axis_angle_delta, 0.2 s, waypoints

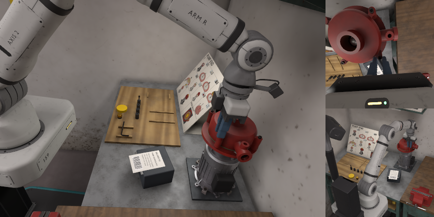R 675 -14 293, 0 0 -100, 2 -100 0, 13. Base. Camera 507 -429 637, 1 82 -58, 99 7 11

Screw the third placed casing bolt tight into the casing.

position: 0.0 -0.2 0.1; rotation: 0.00 0.00 1.00 11.5
